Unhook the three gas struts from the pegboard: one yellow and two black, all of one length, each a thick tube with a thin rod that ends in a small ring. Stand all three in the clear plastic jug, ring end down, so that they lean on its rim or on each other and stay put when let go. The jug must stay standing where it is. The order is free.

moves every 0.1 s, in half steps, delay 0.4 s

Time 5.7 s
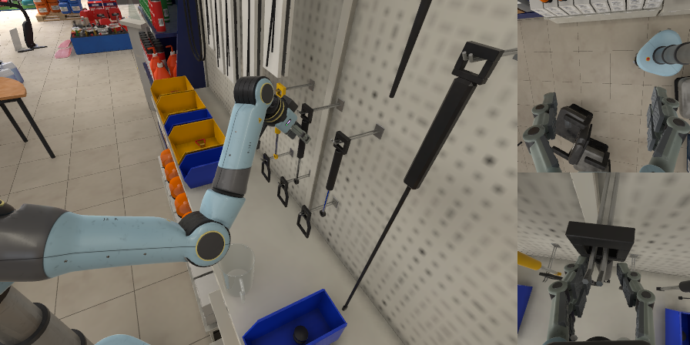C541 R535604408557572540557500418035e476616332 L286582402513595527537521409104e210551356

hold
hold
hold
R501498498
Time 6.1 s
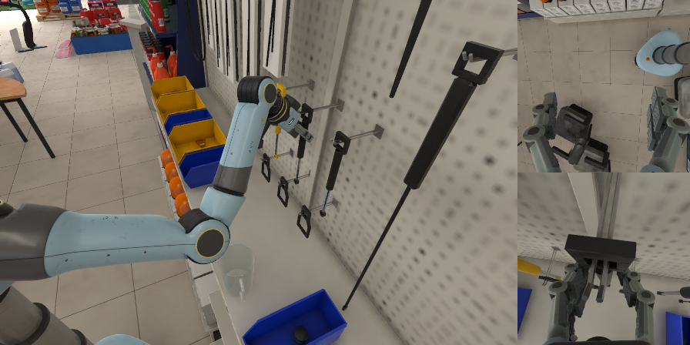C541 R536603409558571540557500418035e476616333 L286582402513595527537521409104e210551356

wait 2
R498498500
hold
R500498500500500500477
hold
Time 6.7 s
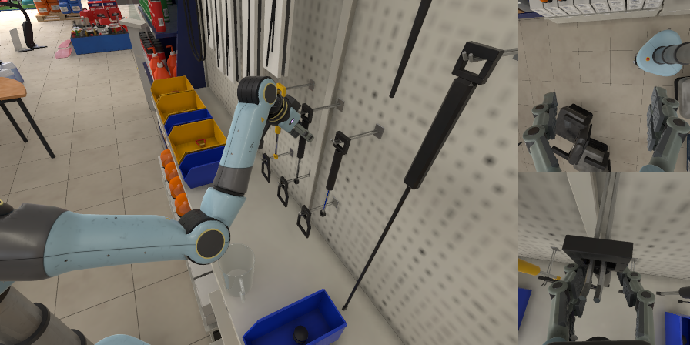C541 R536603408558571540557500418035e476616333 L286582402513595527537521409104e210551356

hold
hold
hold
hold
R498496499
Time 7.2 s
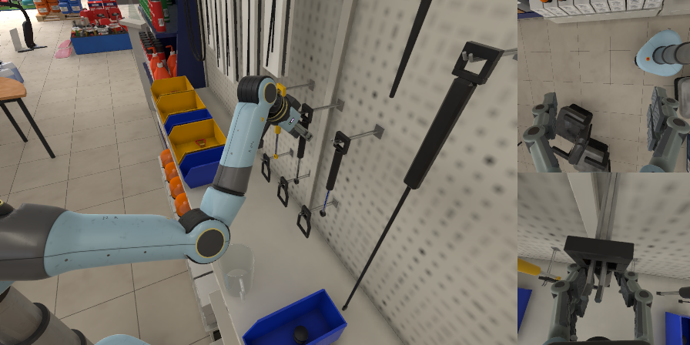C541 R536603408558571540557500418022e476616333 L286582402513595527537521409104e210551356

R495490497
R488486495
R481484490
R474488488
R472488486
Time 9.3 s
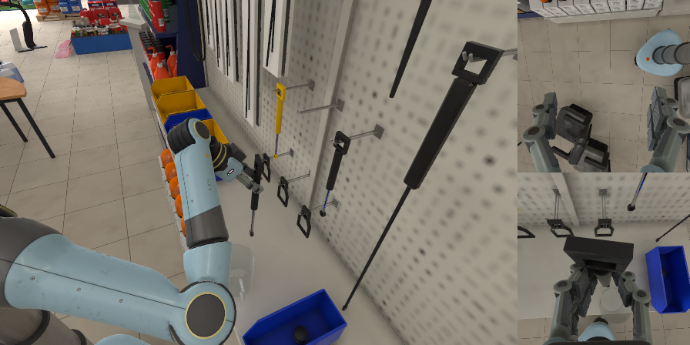C541 R503623374561577519539492408020e483612293 L286582402513595527537521409104e210551356

R497500497
hold
hold
R497516495501504498500
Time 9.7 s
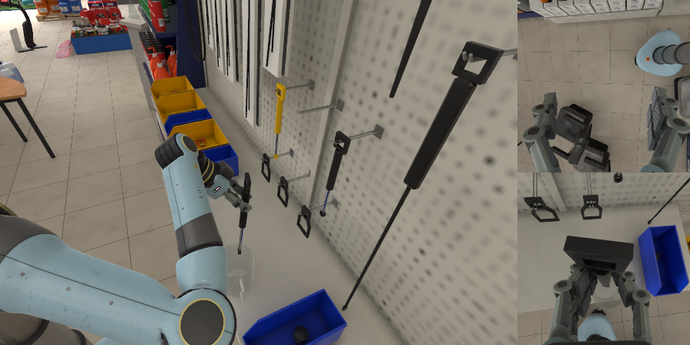C541 R497630367560579513534490407020e484605285 L286582402513595527537521409104e210551356

R493538489503508495500
R490562482508512492500
R488576476514514488500
R482586469520514489500
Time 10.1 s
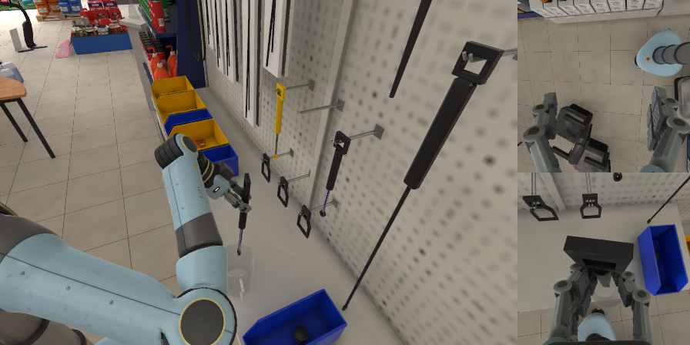C541 R497630366560579513534489407020e484604285 L286582402513595527537521409104e210551356

R481586463525516492500
R480578461529516493500
R480570461532514494500
R480562461532510496500
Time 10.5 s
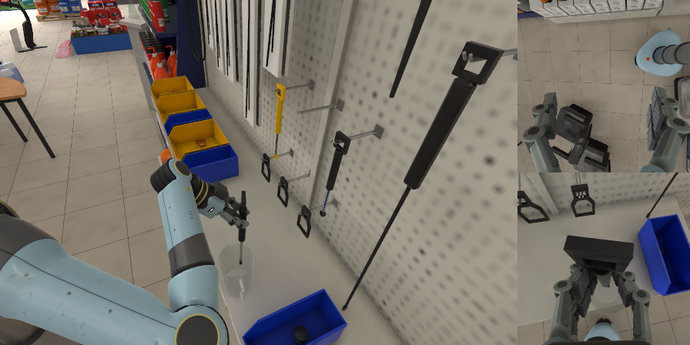C541 R495644363566574513525495403020e481610281 L286582402513595527537521409104e210551356

R480554461532510496500
R483548463533510498500
R487542462533510498500
R490530467528506497500
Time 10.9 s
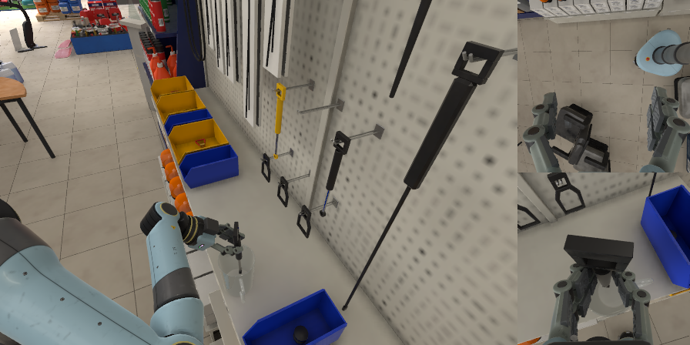C541 R491659355572566521515515402020e477610270 L286582402513595527537521409104e210551356

R493522471522506499500
R497514478516506498500
R501508485510506500500
R502504491
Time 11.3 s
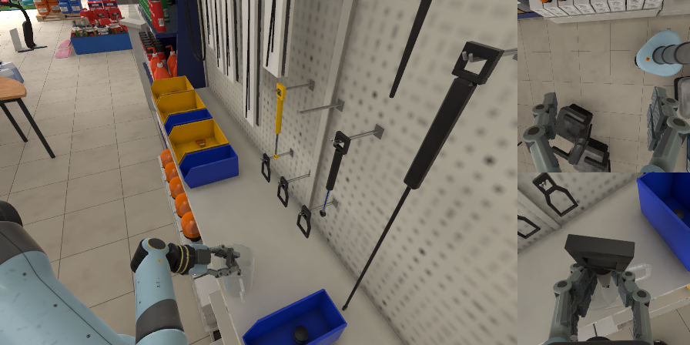C541 R488669347576557531510537408020e472608261 L286582402513595527537521409104e210551356

hold
R501500498500500500500
hold
hold
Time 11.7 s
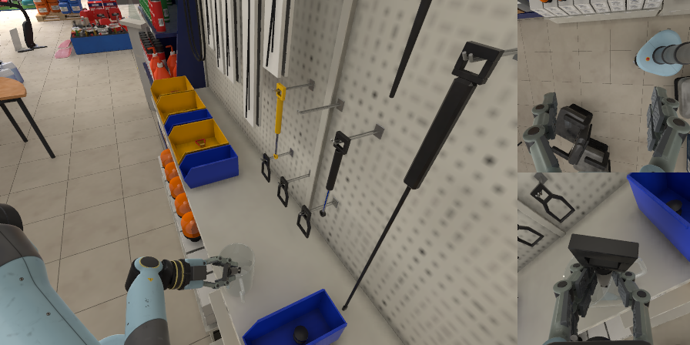C541 R488671343577553535508547412020e469608256 L286582402513595527537521409104e210551356

R500502500500500500532
hold
hold
hold
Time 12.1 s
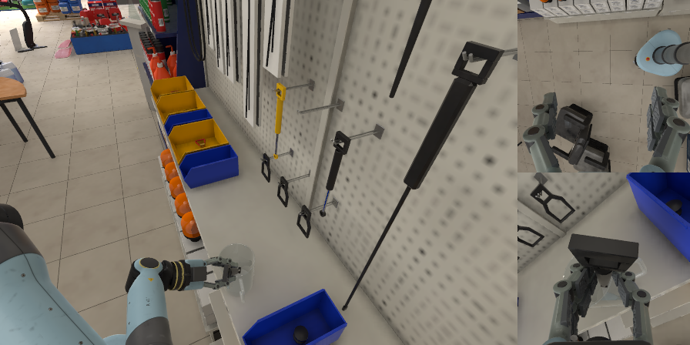C541 R488671343577553536508548413020e470606256 L286582402513595527537521409104e210551356

R500498500
hold
R500498500500502498510
R492496502497506497500
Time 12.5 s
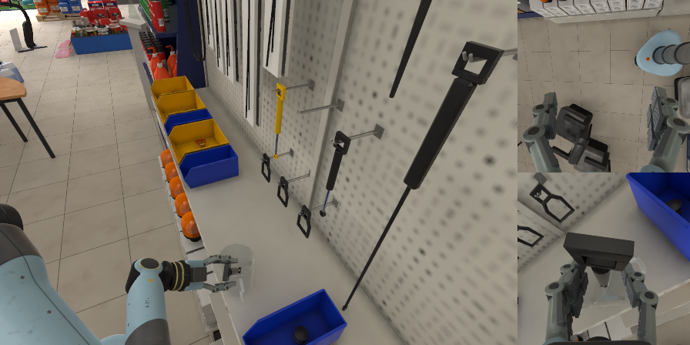C541 R488672343577553536508548413045e469607256 L286582402513595527537521409104e210551356

R479492505494510493500
R465486510492512492500
R459478516491516488500
R458462529488518486500
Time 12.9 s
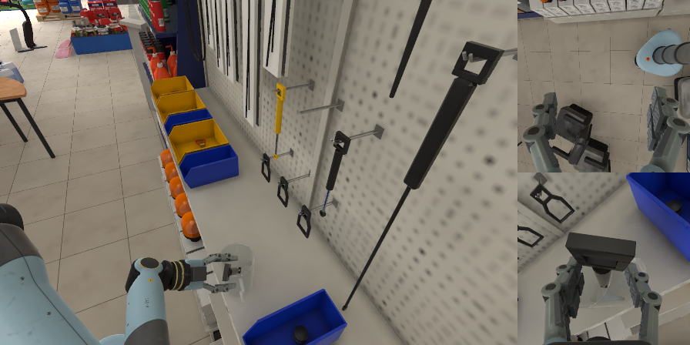C541 R488671343578552535508548412055e468608255 L286582402513595527537521409104e210551356

R461444542484520483500
R481426556480516486500
R507420564479508491500
R538420565483498498500
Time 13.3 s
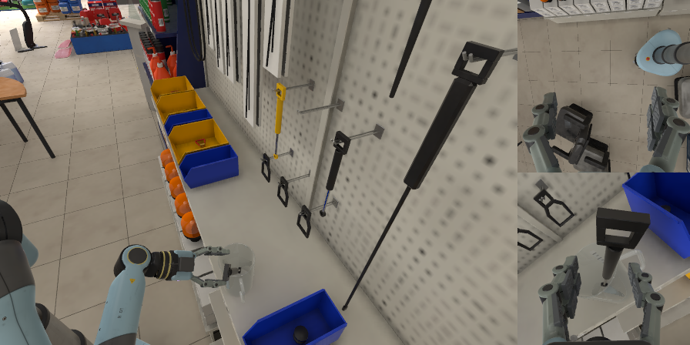C541 R481668345584549523501541409062e442636252 L286582402512595527537521409104e210551355

R560428560486494503500
R573430555487490507500
R576434550488488509500
R577434545486486512500
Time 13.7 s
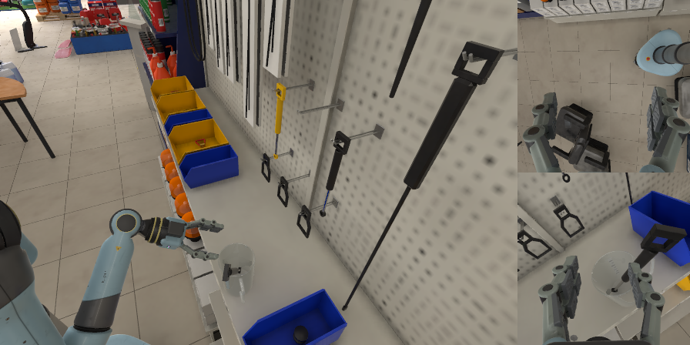C541 R478654357589545509495529404062e414661278 L285583402513595527537521409104e210551355

R580436541487486513500
R582434534487484515500
R583432527488484517500
R578428518488484517500
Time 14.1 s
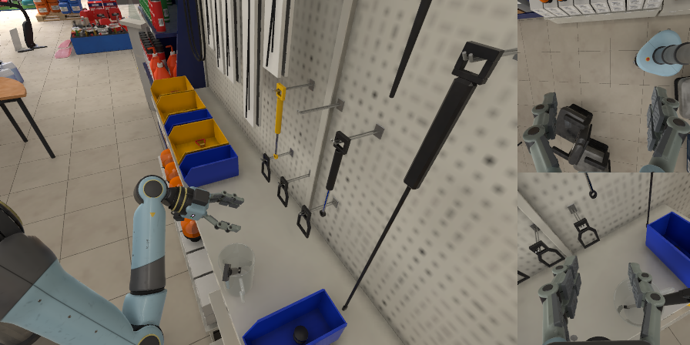C541 R493640368586551511501520402062e443655294 L286582402513595527537521409104e210551356

R574422507488486517500
R558420494487488513500
R539424480488490509500
R518438473491494504500
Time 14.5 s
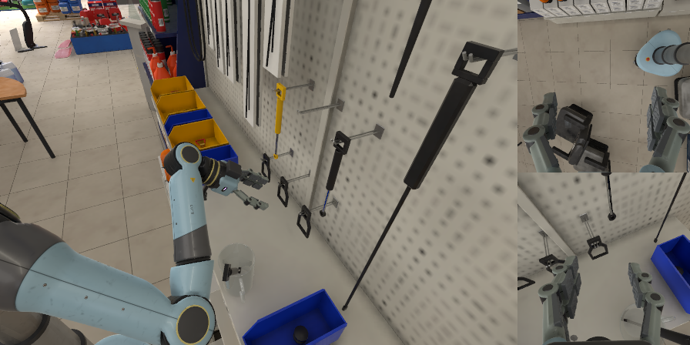C541 R510627375578561514509511401062e472632297 L286582402513595527537521409104e210551356

R504454472494498501500
R498474482496500501500
R498490492
hold
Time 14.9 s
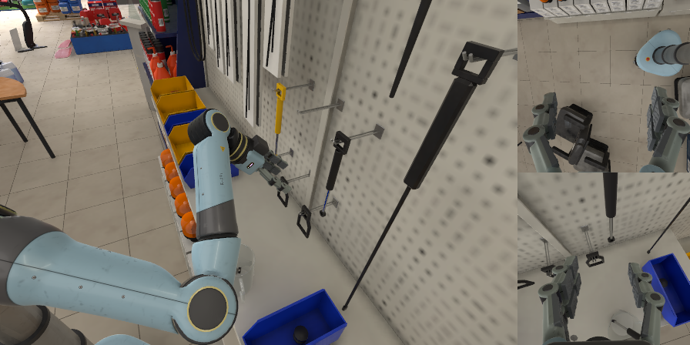C541 R521611373571569513517502401062e483611295 L286582402513595527537521409104e210551356

hold
hold
hold
R517496502
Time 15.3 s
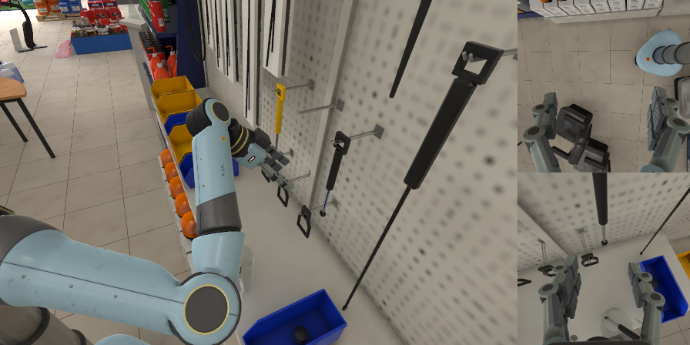C541 R521607370571570512517500401062e486602292 L286582402513595527537521409104e210551356

R537494508
R561490512501500496500
R576488515501500494491
R586486514502500493500
R586486514502500493485
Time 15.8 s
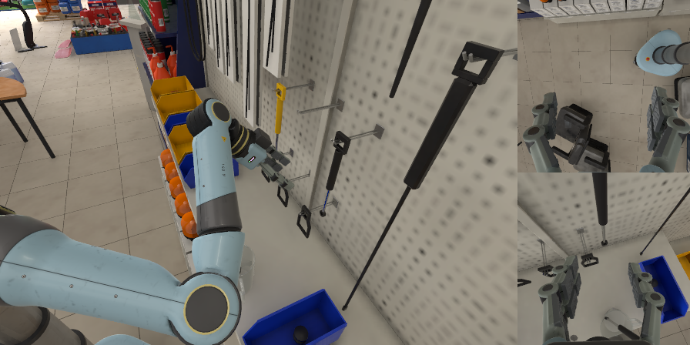C541 R522607370571570512517500401062e486602292 L286582402513595527537521409104e210551356

R577488512
R562492512501500496488
R546496510
R532498507
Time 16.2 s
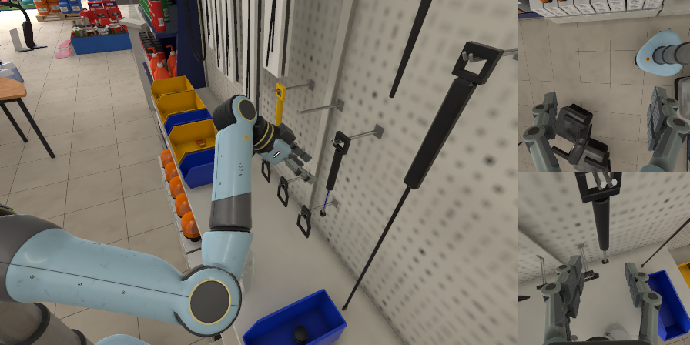C541 R536605373572568512517500401053e485606298 L286582402513595527537521409104e210551356

R517498502
hold
R500498500500500498500
hold
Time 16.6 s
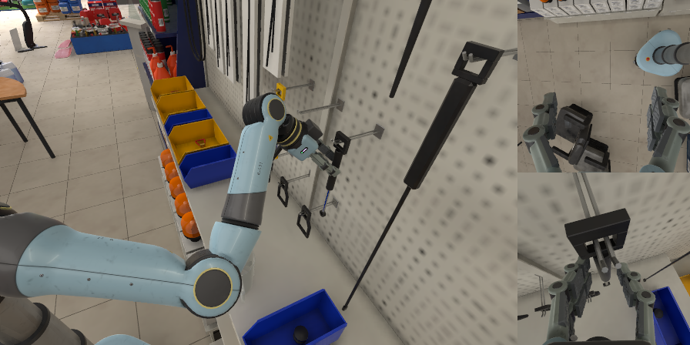C541 R549603375573567513517500401035e484609306 L286582402513595527537521409104e210551356

R500500500
R500500498500500500477
hold
hold
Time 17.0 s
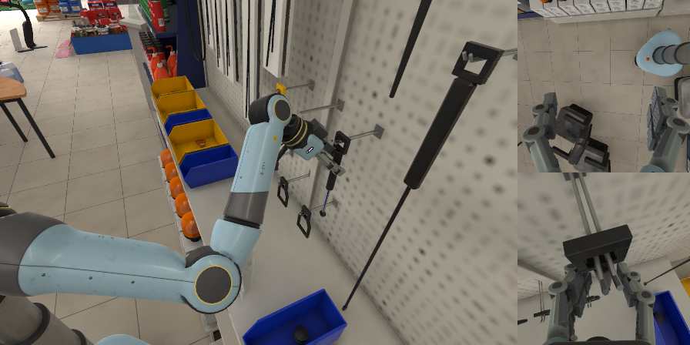C541 R552603375574566513517500401035e484609307 L286582402513595527537521409104e210551356

hold
hold
hold
hold
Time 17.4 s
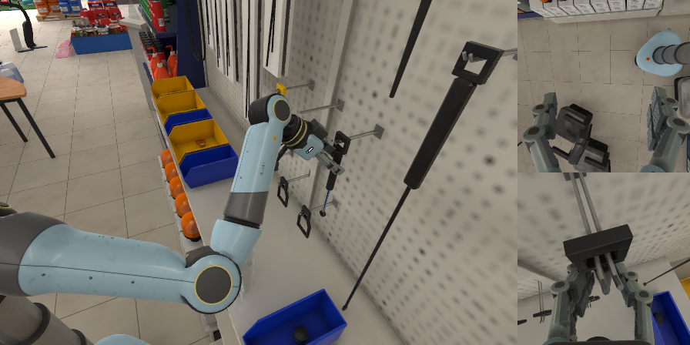C541 R552603375574566513517500401022e484609307 L286582402513595527537521409104e210551356

R496492499
R493486498
R486484495
R479486491
R474488488
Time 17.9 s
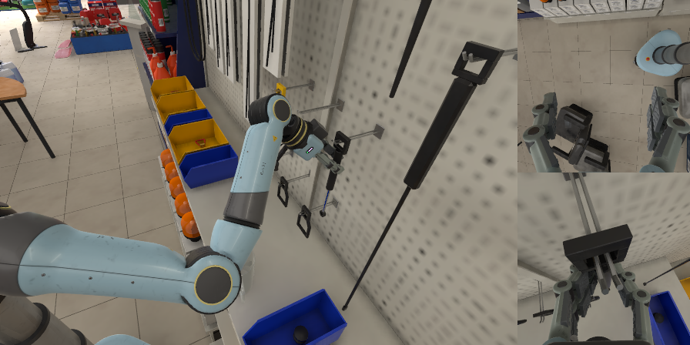C541 R552603375574566513517500401020e484609307 L286582402513595527537521409104e210551356

R472488486
R470490485
R463490482
R449496483496496499500
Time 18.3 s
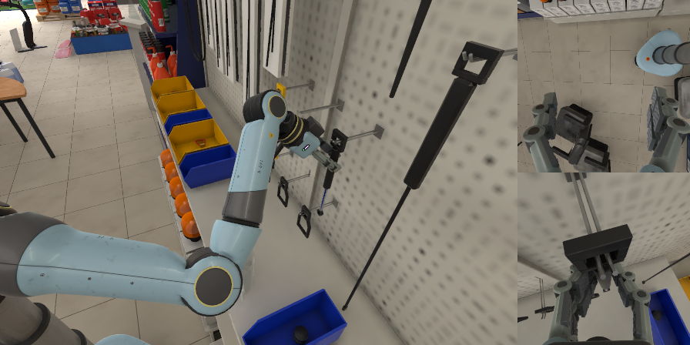C541 R549601374574566513517500401020e485608305 L286582402513595527537521409104e210551356

R433504485492492500500
R416520491484486504500
R407538498481480509500
R408554503479478513500
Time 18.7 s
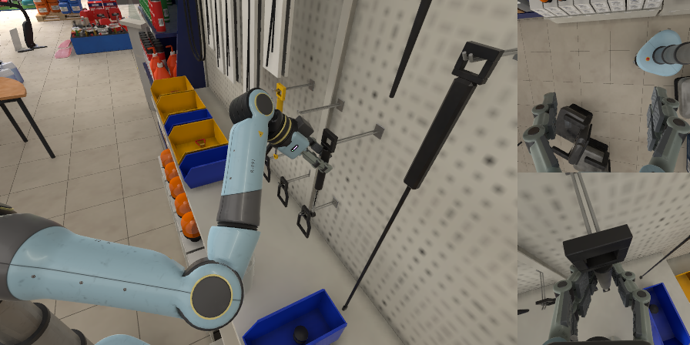C541 R542599371575565513517500401020e486604299 L286582402513595527537521409104e210551356

R415566504479478515500
R418572503481478517500
R422574500483478514500
R427568497484480512500
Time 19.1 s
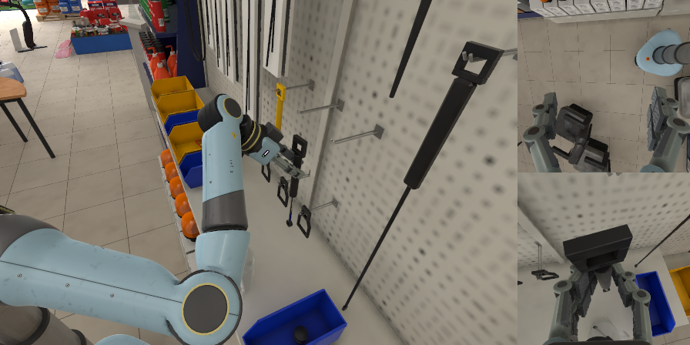C541 R527603370573568514526491404020e486598290 L286582402512595527537521409104e210551356

R433560495488484509500
R448544496493490506500
R462530495497492503500
R481514496
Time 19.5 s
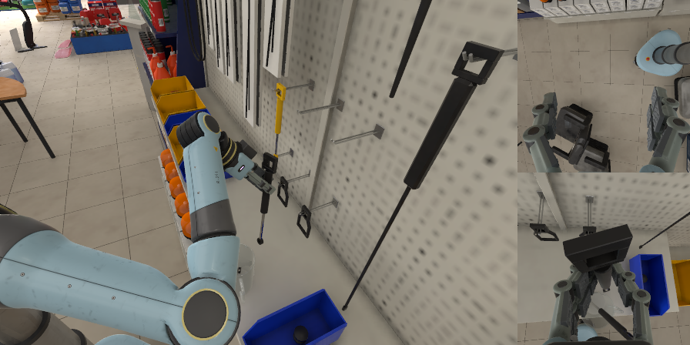C541 R509619370562577514543481412020e485602289 L286582402512595527537521409104e210551356

R493504498498498500500
hold
hold
R504518501498500500500
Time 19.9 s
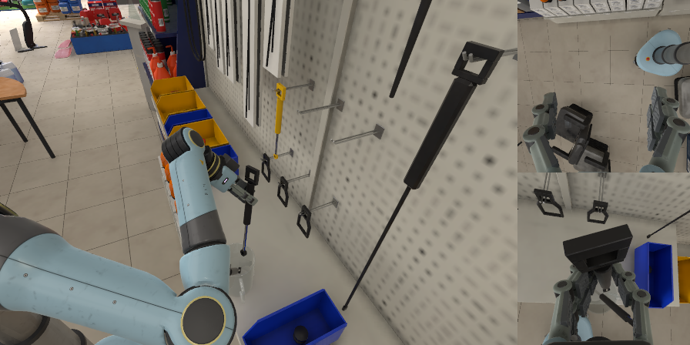C541 R499628370559579515550479416020e484607287 L286582402513595527537521409104e210551356

R507542502
R509570504494498501500
R509588504491496504500
R505602503489496507500
